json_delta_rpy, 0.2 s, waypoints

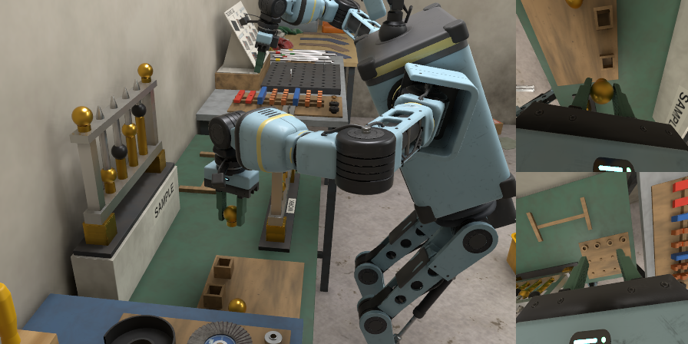R 505 -325 312, 21 -1 -98, 1 -100 1, 51. L 459 391 150, 2 0 -100, 94 -33 1, 36. Base. Camera 264 1311 718, 13 -89 -44, -99 -15 0

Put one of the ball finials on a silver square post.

{"right": {"position": {"x": -0.3, "y": -0.2, "z": 0.0}, "rotation": {"roll": 0.1, "pitch": 0.1, "yaw": 0.1}}, "left": {"position": {"x": 4.3, "y": -48.9, "z": 19.0}, "rotation": {"roll": 0.0, "pitch": 0.0, "yaw": -2.5}, "grip": 0.00}, "base": {"forward": -0.1, "left": 0.0, "turn_left": 0.0}}
